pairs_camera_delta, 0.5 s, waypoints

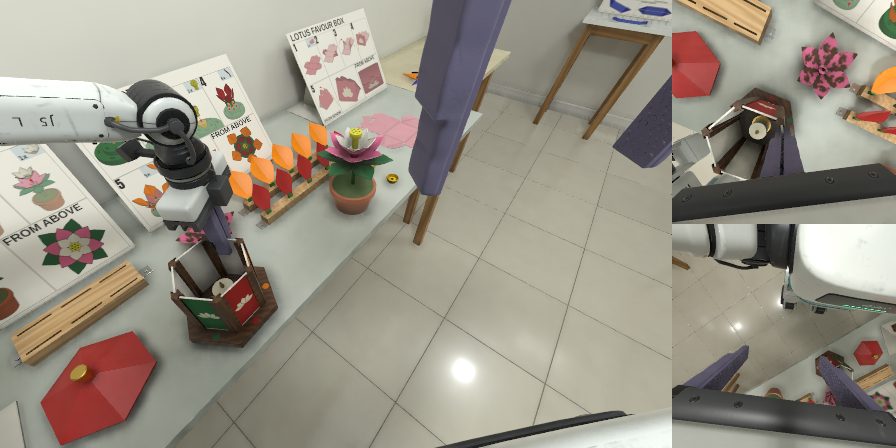R 119 -41 163, 0 66 75, -98 13 -12, 128. L -205 41 531, 0 66 75, 9 -75 66, 2. Base. Camera 543, 0 -66 -75

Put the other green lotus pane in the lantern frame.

R: position x=+0 y=+0 z=+0 | L: position x=+0 y=+1 z=+1 grip=+20 | base forward=+0 left=+0 turn_left=+0.0
